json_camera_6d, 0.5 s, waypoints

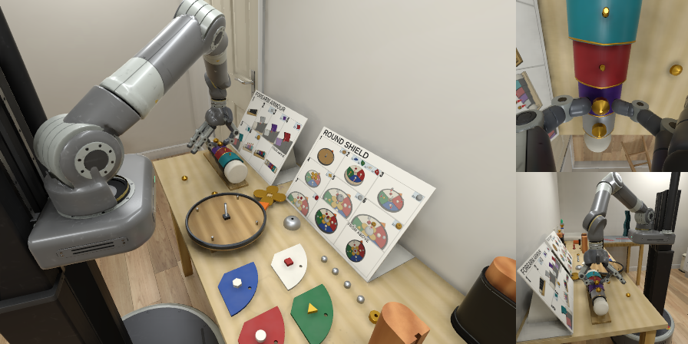R -163 -114 1210, -4 85 52, -89 21 -41, 27, tips 0 -27 157, 30 123 159, 0 24 161, -30 122 159. Base. Camera 657, 0 -85 -53
{"arm": {"position": [-0.163, -0.114, 1.210], "rotation": [0.460, 0.478, -0.748, -0.887, 0.209, -0.412], "gripper": 0.027, "thumb": [0.000, -0.027, 0.157], "index": [0.030, 0.123, 0.159], "middle": [0.000, 0.024, 0.161], "ring": [-0.030, 0.122, 0.159]}, "base": [0.000, 0.000, 0.000]}

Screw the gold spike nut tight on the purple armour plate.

{"arm": {"position": [-0.150, -0.120, 1.216], "rotation": [0.461, 0.476, -0.749, -0.888, 0.239, -0.394], "gripper": 0.027, "thumb": [0.000, -0.027, 0.158], "index": [0.030, 0.125, 0.157], "middle": [0.000, 0.024, 0.160], "ring": [-0.030, 0.125, 0.157]}, "base": [0.000, 0.000, 0.000]}
